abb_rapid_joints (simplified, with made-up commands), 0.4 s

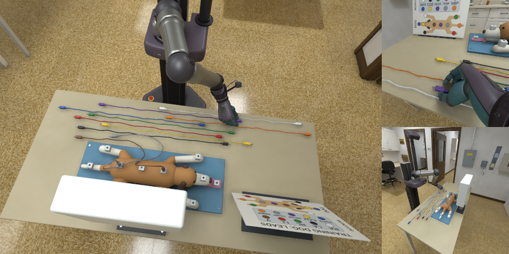R joints -16 79 38 119 14 -66 9, 332 384 14, -1 62 -79, 100 1 0, 12, tips 16 27 124, 15 65 125, 6 43 74, -10 40 66, -21 39 60. Torso joints 756. Base. Camera 920 159 1079, -44 0 -90, -12 99 5
MoveAbsJ [-16.3,79.2,38.0,119.3,13.6,-66.5,9.0], v10, fine, tool0;
g_MoveTo 11.7;
Set_thumb [15.8,27.5,124.2];
Set_index [15.1,65.3,125.1];
Set_middle [5.9,43.1,73.7];
Set_ring [-9.8,40.1,65.7];
Set_little [-21.4,38.9,59.7];
Set_torso [755.9];
Set_base [0.0,0.0,0.0];

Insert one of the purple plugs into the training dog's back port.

MoveAbsJ [-16.5,79.5,37.9,119.0,13.6,-66.4,9.0], v10, fine, tool0;
g_MoveTo 4.9;
Set_thumb [14.8,33.0,124.3];
Set_index [15.1,61.3,125.1];
Set_middle [6.2,43.3,73.2];
Set_ring [-9.8,40.0,65.5];
Set_little [-21.1,39.3,59.1];
Set_base [0.0,0.1,0.0];
